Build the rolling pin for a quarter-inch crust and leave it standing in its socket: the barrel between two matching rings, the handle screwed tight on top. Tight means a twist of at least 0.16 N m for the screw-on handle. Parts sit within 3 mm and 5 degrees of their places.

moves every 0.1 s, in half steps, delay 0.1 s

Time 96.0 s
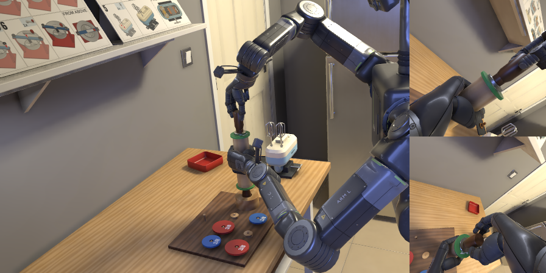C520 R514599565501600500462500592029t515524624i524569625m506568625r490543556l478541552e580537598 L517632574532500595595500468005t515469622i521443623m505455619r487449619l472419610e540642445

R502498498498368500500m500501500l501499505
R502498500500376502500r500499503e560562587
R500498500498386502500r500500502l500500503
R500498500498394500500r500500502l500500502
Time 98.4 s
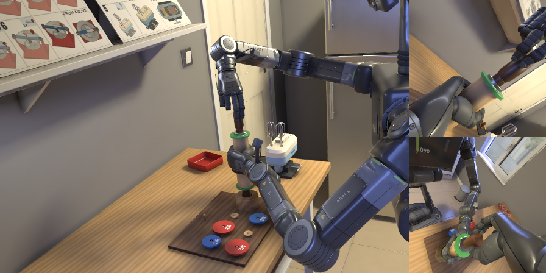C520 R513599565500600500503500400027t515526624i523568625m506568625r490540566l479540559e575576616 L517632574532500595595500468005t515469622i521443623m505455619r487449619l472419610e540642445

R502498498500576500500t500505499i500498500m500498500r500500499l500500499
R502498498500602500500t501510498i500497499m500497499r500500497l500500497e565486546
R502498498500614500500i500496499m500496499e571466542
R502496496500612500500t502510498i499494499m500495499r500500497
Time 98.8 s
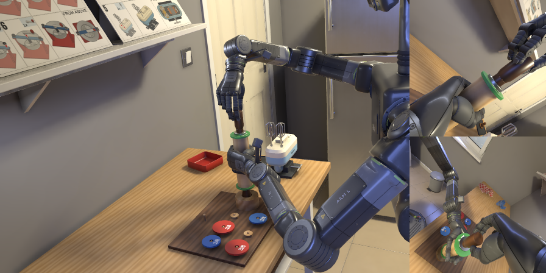C520 R513599565501600500451501413024t514528624i524568625m506566625r490540564l479540558e584575623 L517632574532500595595500468005t515469622i521443623m505455619r487449619l472419610e540642445

R502496496500610502500t503509498i499493499r500500497l501500498e538452511
R500498494500608502500t503510498l501501498
R500498496500608500500r500500497l501501498
R500498496500612500500i499493498r500500497l500500498e479448471
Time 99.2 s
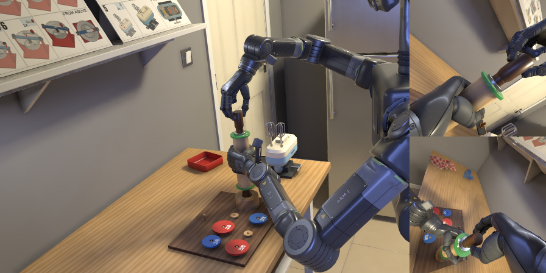C520 R514599565500600500405500467023t514528624i524567625m507565625r490540561l479540555e592567626 L517632574532500595595500468005t515469622i521443623m505455619r487449619l472419610e540642445

R500498496500618500500
R500498496502624500500t504509498r500501497l500500498e444438437
R500498496502628498500i499494499e434434418
R500498498502634498500l500501498
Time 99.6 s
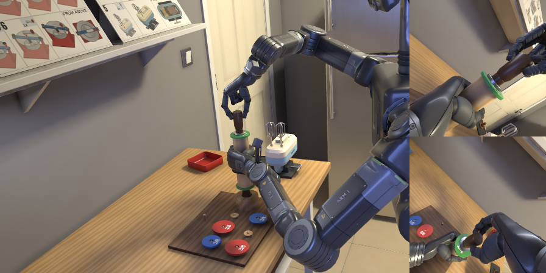C520 R514600565500600499406501533023t514528624i524567625m507565625r491540558l479540553e586557619 L517632574532500595595500468005t515469622i521443623m505455619r487449619l472419610e540642445

R500498496502636498500t504509498m500498499r499501499e437426386
R500500496504636496500i498495498e453406367
R502498498504638498500t504508498r499502499l500501499e461416363 Lt500476492m500503498r501503499
R502498500502638498500i499495499e455464387
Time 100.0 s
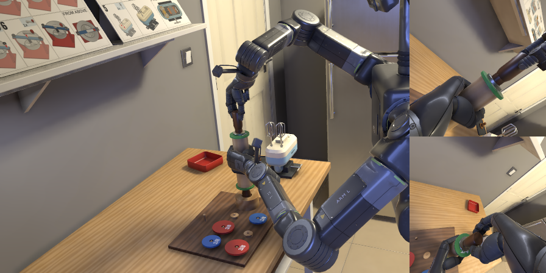C520 R513600565500600499476501597023t514527624i524567625m506565625r490542556l479541551e575543600 L516632574532500595595500468005t515469622i521443623m505455619r487449619l472419610e540642445

R500498500502636498500t505511498i499494499
R500498500500616498500t505512497 L502502498
R502498500502572498500m500498499e473520467
hold
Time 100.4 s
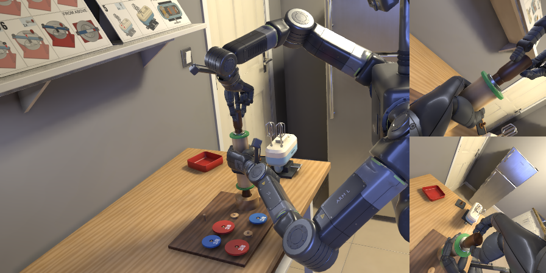C520 R513600565500600500554501584023t514527624i523566625m506565625r490543556l478542551e567540583 L516632574532500595595500468005t515469622i521442623m504455619r488448619l472419610e540642445

hold
hold
hold
R500498500498494498500t504510498
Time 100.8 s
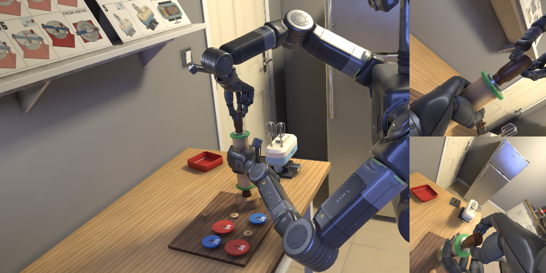C520 R514600565500600500559500581023t515527624i523567625m506565625r490543556l478542551e566541581 L517632574532500595595500468005t515469622i521442623m504455619r488448619l472419610e540642445

R500498498498484498500t502504499i500498499m500499500
R502498498498464500500t500499500i500501500m500501500
R502498500500442500500t500499500i500501500
R502498500500414500500t500499500i500502500m500502500e535476535
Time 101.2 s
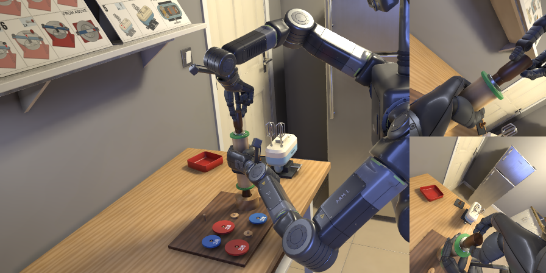C520 R513600565500600500546500589026t515526624i523567625m506566625r490543556l478542551e566540582 L516632574532500595595500468005t515469622i521443623m504455619r488448619l472419610e540642445

R502498498500392500500t500499500
R504496498500378500500m500501500
R504496498500376500500e560494583
R502496500500376500500
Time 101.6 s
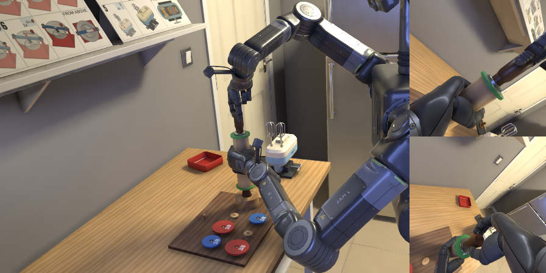C520 R513600565500600500477500597029t515524624i523569625m506567625r490543556l478542551e574537591 L517632574532500595595500468005t515469622i521443623m504455619r488448619l472419610e540642445

R502496500500384500500e564518588
R502498500500422500500
R502498498
R500498496498492500500
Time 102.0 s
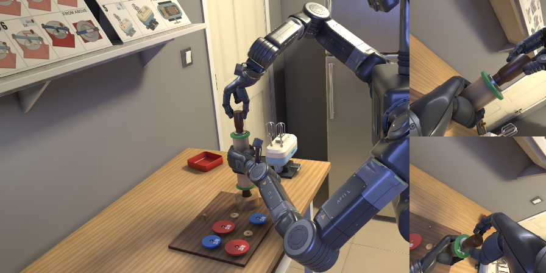C520 R514599565500600500423500564029t515524624i523569625m506568625r490543556l478542551e585539606 L517632574532500595595500468005t515469622i521443623m504455619r488448619l472419610e540642445

hold
R500500498500500500500
hold
R502498498500506500500t500502500i500498500r500497510l501497509
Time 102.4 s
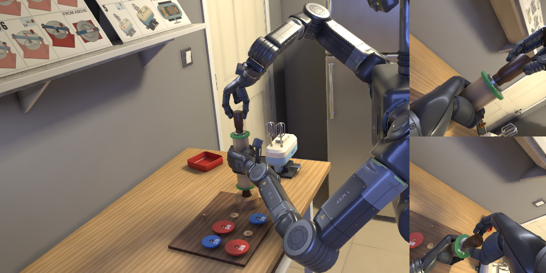C520 R513599565500600500422500563029t515524624i523569625m506568625r490543556l478542551e586539608 L517632574532500595595500468005t515469622i521443623m504455619r488448619l472419610e540642445

R502498498500512500500t501505499m500499500l501497508
R502498498500526500500t501510498i500496499m500496499r500499506l501499505
R502498498500546500500t501512498i500496499m500495499r500501497l500501498
R500498498500572500500r500500497l501500497e461480441
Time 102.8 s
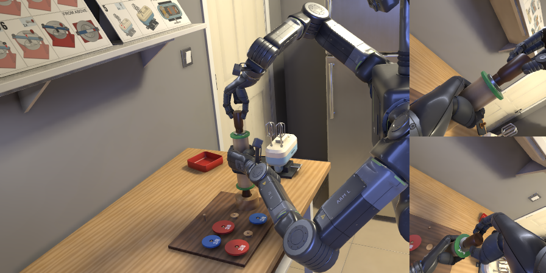C520 R514599565500600500427500569025t515526624i523567625m506567625r490540565l479539558e585539606 L517632574532500595595500468005t515469622i521443623m504455619r488448619l472419610e540642445

R500498498502598500500t502510498i499496499m500495499r500500497l500500498
R500498498502614498500t502510497i499495499r500501497l500501498
R500500498502624498500r500501497l500501498e438508416
R500500498500626500500t503511497r500501497l500501498
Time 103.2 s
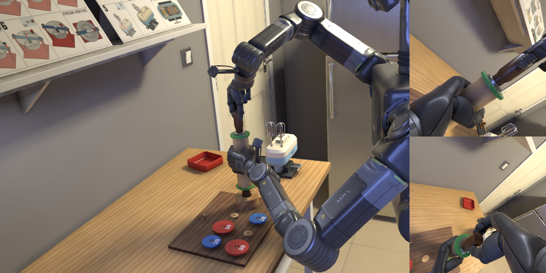C520 R514599565500600499477501597023t514527624i523566625m507566625r490541560l479540555e576536593 L517632574532500595595500468005t515469622i521443623m504455619r488448619l472419610e540642445

R502500500502626500500
R502500500502600500500r500501498l500501498
R502498500500556498500
hold
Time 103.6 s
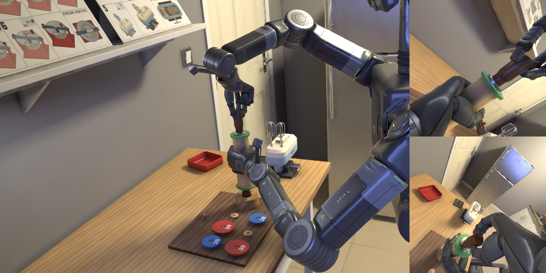C520 R513600565500600500556500583023t512528624i524566625m507566625r490542557l478541552e566541582 L517632574532500595595500468005t515469622i521443623m504455619r488448619l472419610e540642445

Rt506511498m499495498r500501499
hold
hold
R500498500500494500500t505508498i499497499m500497499e504492496
R500496500500484500500t501503500i500499500m500499500
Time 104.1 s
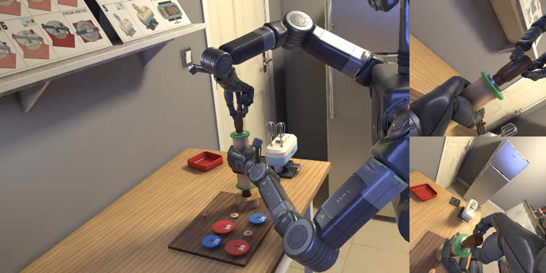C520 R514600565501600500559500581023t513528624i524566625m506565625r490543556l478542551e565542581 L517632574532500595595500468005t515469622i521443623m504455619r488448619l472419610e540642445

R502490500500464502500t499500500i500501500m500501500
R502486500500442502500t499499500i500501500m500502500
R502480500500414502500t499499500i500502500m500502500
R502476500500394500500t500498500i500503500m500503500e551470549
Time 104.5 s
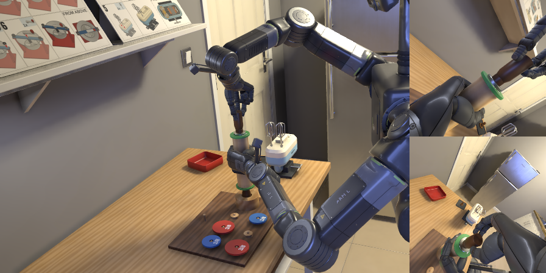C520 R513599565500600499540500591026t513526624i524567625m506567625r490543556l478542551e568539583 L517632574532500595595500468005t515469622i521443623m504455619r488448619l472419610e540642445

R504472500500382500500t500495499i500506500m500506500r500499501l500499501e560474565
R504472498500378500500t502491499i500508500m500509500r500500503l500500503e566486578
R502472498500378500500t502492500i500506500r500499504l500499503e568504590
R502474498500384500500t502495500r500499503l501497504e566518590
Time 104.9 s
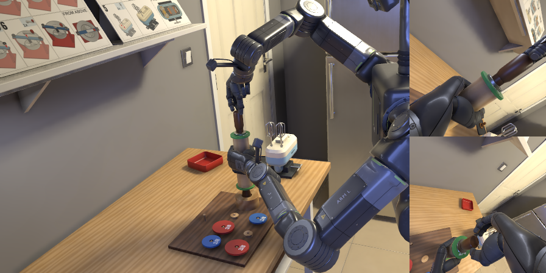C520 R514595565501600500478500597034t512522624i524572625m506571625r490542557l478541552e579534595 L517632574532500595595500468005t515469622i521443623m504455619r488448619l472419610e540642445

R502482500500422502500r500497504l501498505e544518563
R502490498500464502500t501500500r500498504l500500503
R500498496l500501503
Rr500500502l500500502
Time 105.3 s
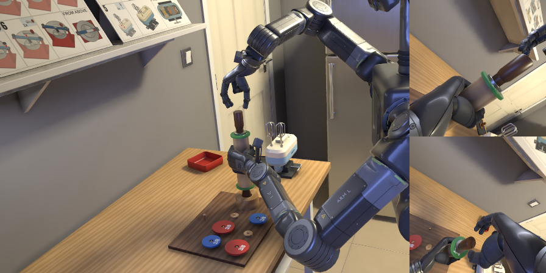C520 R514591565500600500423500564045t515516624i524576625m506577625r490540563l479539558e587537607 L517632574532500595595500468005t515469622i521443623m504455619r488448619l472419610e540642445

Rr500500502
hold
R502498500t503502501i500503500
Rt527516499i501516500m500510502r500501504l501500501
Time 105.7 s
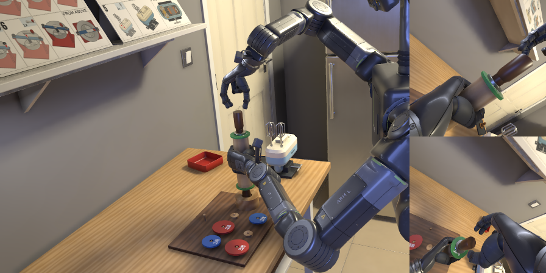C520 R514591565500600500423500564045t515516624i524576625m506577625r490540565l478539559e587537607 L517632574532500595595500468005t515469622i521443623m504455619r488448619l472419610e540642445

Rt548537487i502538493m500534502r499506531l500500513
Rt550557470i502552481m499557492r494544554l493519539
Rt524566457i502547475m499558480r490593535l484560539
Rt495555461i501530478r491595505l479579514
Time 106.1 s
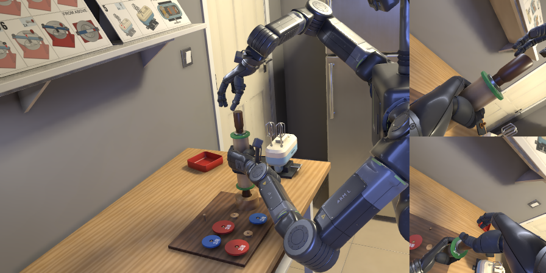C520 R514591565500600500423500564048t562548614i526612619m506610628r489545597l479539576e587537607 L517632574532500595595500468005t515469622i521443623m504455619r488448619l472419610e540642445

Rt485533476m499516488r500564480l486565488
Rt489514489i499500500m499509492r501517489l495523489
Rt496503498i499483511m499497502r501498501l501505496
Rt502498502i497460515m500473512r502480511l502492505
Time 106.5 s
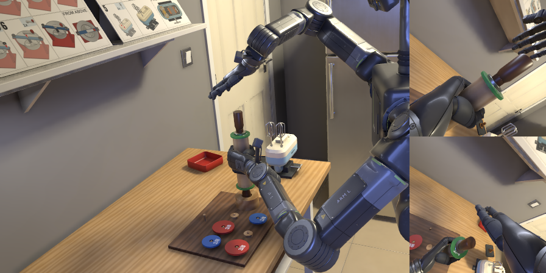C520 R514591565500600500423500564027t559602575i526641599m505648607r481641602l459618590e587537607 L517632574532500595595500468005t515469622i521443623m504455619r488448619l472419610e540642445

Rt504495504i498455506m500449511r504459510l505476508
Rt504494504i498461497m501445500r505450501l507461504
Rt504495503i499479494r504460493l506463496
Rm500484494r502481493l504477494
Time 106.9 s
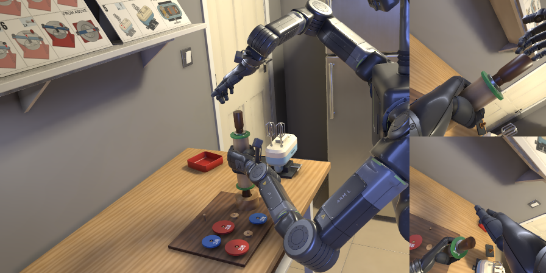C520 R514591565500600500423500564000t561599577i524598612m504610619r484609615l463601598e587537607 L517632574532500595595500468005t515469622i521443623m504455619r488448619l472419610e540642445

Ri500495497m500495497r500494497
Rr500498498l501496498
R500500498496498502500
R500504498488498508500
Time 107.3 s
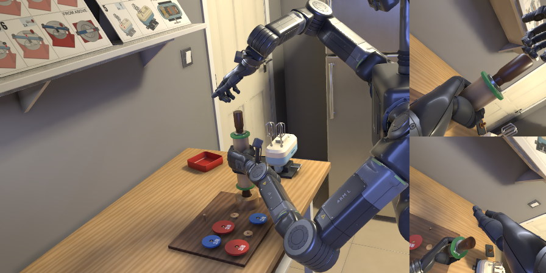C520 R514591565500600500423500564000t564596580i523582606m505584611r487580607l468570593e587537607 L517632574532500595595500468005t515469622i521443623m504455619r488448619l472419610e540642445

R498512498478496515500
R496522500463494525500
R496528500453492535500
R494530498447492539500e558574579
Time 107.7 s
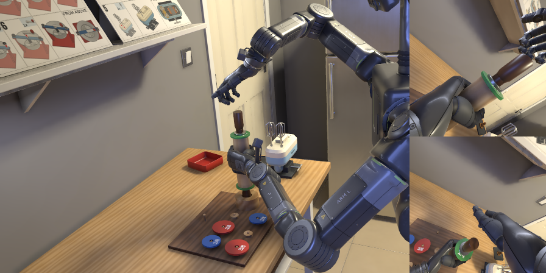C520 R512593564491599486421501562000t564595580i523581605m505584611r487579606l468569591e591542614 L517632574532500595595500468005t515469622i521443623m504455619r488448619l472419610e540642445

R494528494443492541500
R494526492441492541500
R494524490441492541500
R494522488441492541500
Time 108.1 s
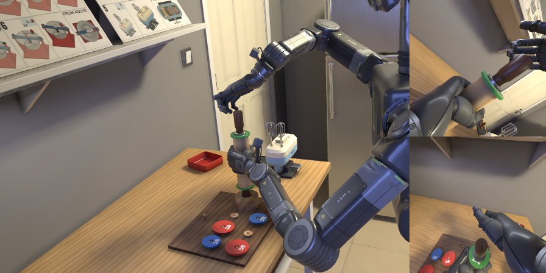C520 R510598563469582452418502557000t564595580i523581605m505584611r487579606l468569591e602557628 L517632574532500595595500468005t515469622i521443623m504455619r488448619l472419610e540642445

R494518484441492539500
R492514480441492537500
R493510476443492535500
R493508476447494531500e508602506
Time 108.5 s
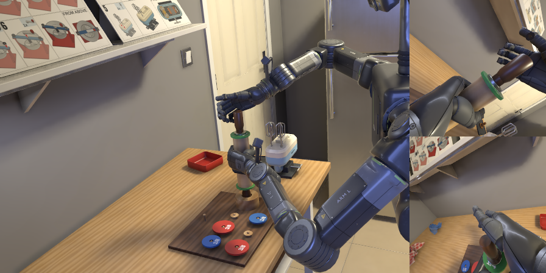C520 R508601559455547424414501551000t564595580i523581605m505584611r487579606l468569591e609576635 L517632574532500595595500468005t515469622i521443623m504455619r488448619l472419610e540642445

R491504474451494527500e496600496
R489500470457496523500e488604488
R489498466466498519500e484610480
R491496474476500513500
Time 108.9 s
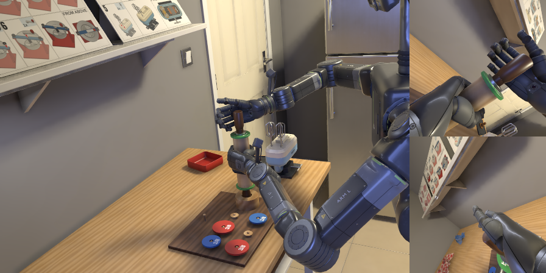C520 R507601555453516413412500548000t564595580i523581605m505584611r487579606l468569591e609595635 L517632574532500595595500468005t515469622i521443623m504455619r488448619l472419610e540642445

R494496486 Li499511496m501502499r500503499
hold
hold
Ri500496499m500496499r500496499l500497499 Lt501476492i500510498m500501500
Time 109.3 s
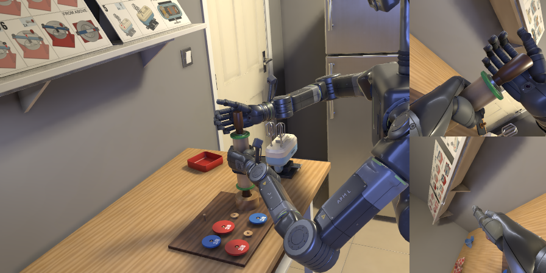C520 R506600551453500412412500547000t565595580i523581605m505584611r487579606l468569591e608605632 L517632573532500595595500468005t515469622i521443623m505455619r488448619l472419610e540642445

Ri499487493m500486492r501486492l501490493
Ri499487493m500486492l501490493
Ri499488492m500487491r500488491l501491493 Li499512496
Ri500490491m500489490r500490490l501492492
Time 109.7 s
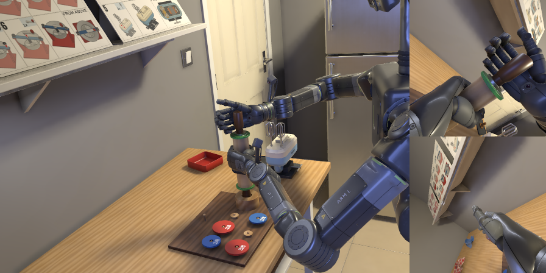C520 R506600551453500412412500547000t565595580i522570599m505572604r488567599l469560586e608605632 L517632573532500595595500468006t515469622i521442624m505454620r487448619l472419610e540642445

Ri500491491m500490490r500490490l501493492
Ri500492490m500491489r500492489l501494491
Ri500494490m500493489r500494489l501496491
Ri500494490m500493489r500494489l500496491
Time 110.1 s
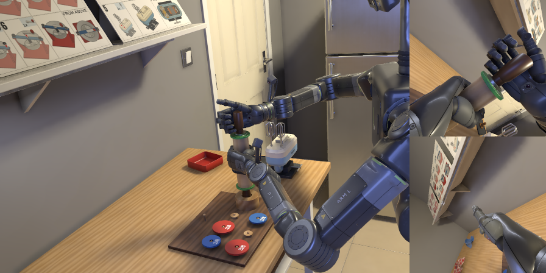C520 R506600551453500412412500547000t565595580i522559588m505560592r487555587l470551576e608605632 L517632573532500595595500468005t515469622i521443623m505454620r487448619l472419610e540642445

Ri500494489m500493488r500494489l500498497
Ri500494489m500494488r500494488l500501502
Ri500495489m500495488r500495488
Ri501500500m500501500r501500500l500500499
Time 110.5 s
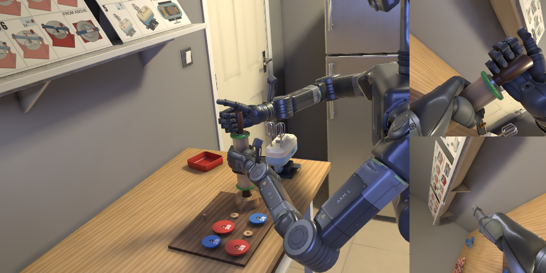C520 R506600551453500412412500547000t565595580i522552577m505552579r488549575l471549571e607606632 L517632573532500595595500468005t515469622i521443623m505454620r487448619l472419610e540642445

Ri500500499m500500499r500500499l500500499
Ri500500499m500500499r500500499
Ri500500498m500500498r500500498l500499499
Ri500500498m500500498
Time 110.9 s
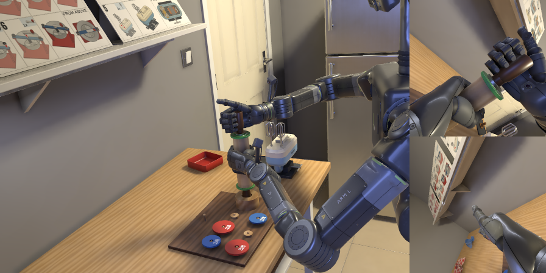C520 R506599551453500412412500547000t566595580i522550573m505550574r488547573l471550572e607606632 L517632574532500595595500468005t515469622i521443623m505454620r487448619l472419610e540642445

Rr500500498
Ri500499497m500500497r500499497l500499499
Lt502476492m500503499
hold
Rm500500497l500499499
R498502500500506500500
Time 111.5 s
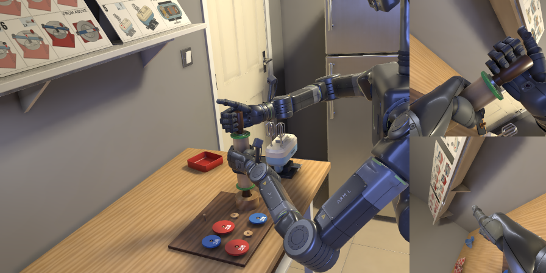C520 R506599551453500412412500547000t566595580i523550573m505550573r488547573l471548571e607606632 L517632574532500595595500468005t515469622i521443623m505455620r487448619l472419610e540642445

R492500502500522500500e492528490
R488500506500536500500l500500499e484550480
R486502508500544498500m500500497e475566467
R486502510500546498500e469576457
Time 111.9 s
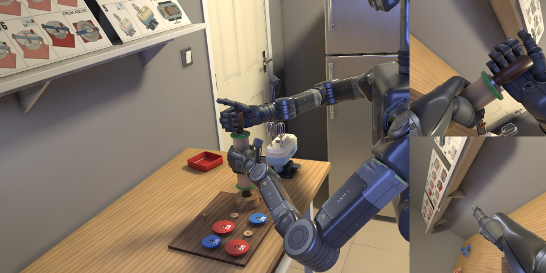C520 R504599552440500420420500560000t566595580i522550573m505550573r488547573l471548571e606610630 L517632574532500595595500468005t515469622i521443623m505455620r487448619l472419610e540642445

R486502510500546500500l500499499e465582447
R486502512500546500500e462586437
R488502514500548500500i500500497m500500497e462588425
R490502514500548498500e460584417
